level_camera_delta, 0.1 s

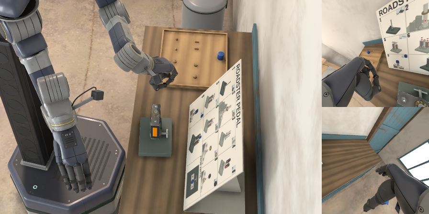R -196 1212 738, 0 100 0, 35 0 -94, 96, tips 15 -12 123, 21 106 124, 4 106 125, -13 107 122, -28 104 102. L 28 1373 1158, 7 100 -1, -77 5 -64, 4, tips 18 -33 106, 19 -58 108, 6 -45 63, -10 -43 56, -22 -42 51. Base. Camera 1524, 1 79 61, 100 -1 0

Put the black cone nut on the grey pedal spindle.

R500500500 L488485454499500500496t500492496i501510494m500501501r500501500l501500501 B500500500
